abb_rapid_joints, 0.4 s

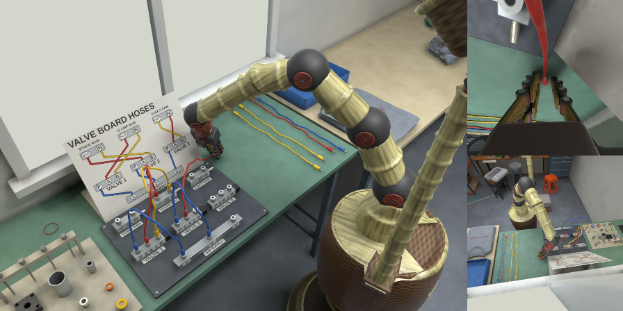R joints -11 32 10 88 -29 54 -67, 679 13 28, 5 -40 -92, 99 11 1, 22. Torso joints 68. Base. Camera 23 892 1049, 39 -61 -69, -84 -54 -1
MoveAbsJ [-10.9,32.4,10.0,88.4,-29.4,54.4,-66.7], vmax, fine, tool0;
g_MoveTo 21.9;
Set_torso [68.2];
Set_base [0.0,0.0,0.0];

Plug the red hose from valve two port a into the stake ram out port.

MoveAbsJ [-11.0,32.5,9.9,88.3,-29.4,54.5,-66.7], vmax, fine, tool0;
g_MoveTo 0.0;
